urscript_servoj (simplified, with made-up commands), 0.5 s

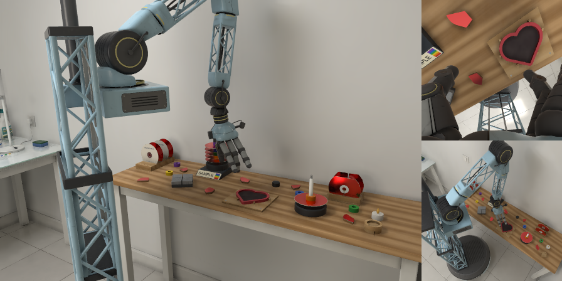R joints -11 51 0 138 12 -18 93, 477 59 938, 15 -4 -99, -8 -100 3, 131, tips 0 -78 176, 30 125 157, 0 76 178, -30 124 157. Torso joints 755. Camera -196 -1181 1403, 42 87 -25, 90 -44 -3
servoj([-0.1839, 0.8967, -0.0019, 2.4153, 0.2039, -0.3192, 1.6283])
rq_move(36)
set_thumb([0.000, -0.078, 0.176])
set_index([0.030, 0.125, 0.157])
set_middle([0.000, 0.076, 0.178])
set_ring([-0.030, 0.124, 0.157])
set_torso([0.755])

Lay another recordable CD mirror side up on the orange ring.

servoj([-0.4678, 0.8517, 0.0062, 2.3890, 0.3316, -0.1055, 1.6088])
rq_move(35)
set_thumb([0.000, -0.079, 0.176])
set_index([0.030, 0.125, 0.156])
